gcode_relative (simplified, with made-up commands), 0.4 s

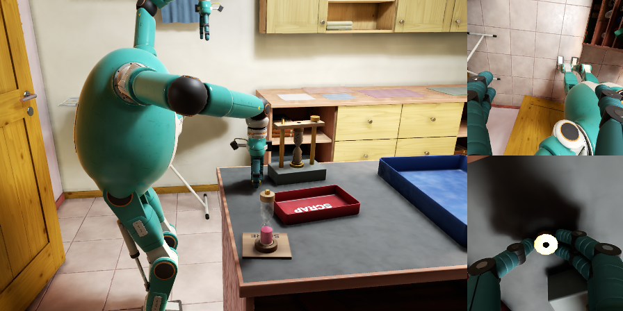R 376 -343 879, 1 -1 -100, 26 97 0, 25, tips 0 -22 145, 12 21 146, -12 19 146. L 289 331 1297, 0 0 -100, 0 -100 0, 126, tips 0 75 145, 12 -74 147, -12 -74 147. Base. Camera 127 -1403 1355, 15 93 -34, 99 -17 -1

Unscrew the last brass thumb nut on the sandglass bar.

T1 G91 G1 X-0.8 Y1.0 Z61.8 A0.0 B0.0 C0.0 S39.6
T1 M100 (thumb) 0.0 -5.3 1.0
T1 M100 (index) 0.0 4.5 1.2
T1 M100 (middle) 0.0 6.7 1.0
